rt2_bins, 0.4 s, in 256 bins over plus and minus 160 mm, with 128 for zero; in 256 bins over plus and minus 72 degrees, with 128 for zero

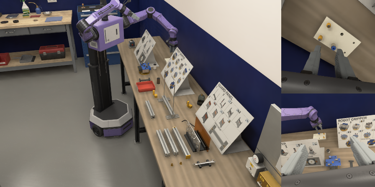R 388 48 560, 47 67 -57, 82 -57 0, 94. L 529 448 139, 3 -1 -100, -96 28 -3, 34. Base. Camera 1741 -1558 1138, -53 65 -54, 78 63 -2

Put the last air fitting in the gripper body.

0 128 128 128 128 128 128 0 123 140 97 128 130 132 156 128 128 128
